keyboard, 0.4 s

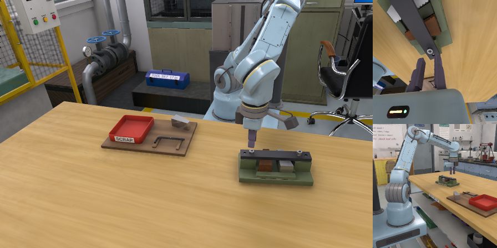R 143 439 589, 0 100 -1, -35 -1 -94, 20. Camera 549, -4 53 84, 100 7 0

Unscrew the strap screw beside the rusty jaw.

> a2 f9 w3 e23
